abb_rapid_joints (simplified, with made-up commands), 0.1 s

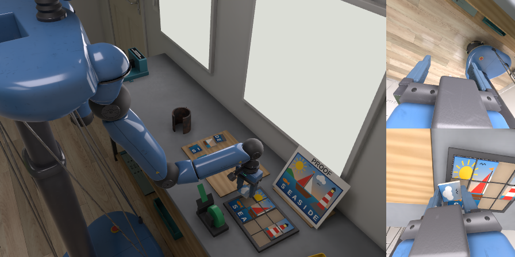R joints 21 16 90 0 -107 -33, 504 -377 56, 0 0 -100, 20 -98 0, 49. L joints 75 0 100 0 -100 -60, 173 561 -4, 0 1 -100, 26 -97 -1, 94. Torso joints 697. Base. Camera -151 -965 1092, 43 63 -64, 83 -56 1
T_ROB_R: MoveAbsJ [20.8,16.5,90.4,-0.1,-106.7,-32.5], v10, fine, tool0;
T_ROB_R: g_MoveTo 49.4;
T_ROB_L: MoveAbsJ [75.0,0.1,100.4,0.0,-100.1,-60.1], v10, fine, tool0;
T_ROB_L: g_MoveTo 94.0;
Set_torso [696.5];
Set_base [0.0,0.0,0.0];

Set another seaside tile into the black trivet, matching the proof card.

T_ROB_R: MoveAbsJ [23.0,18.8,87.1,-0.1,-105.8,-18.7], v150, fine, tool0;
T_ROB_R: g_MoveTo 46.9;
Set_base [0.0,-0.1,0.0];
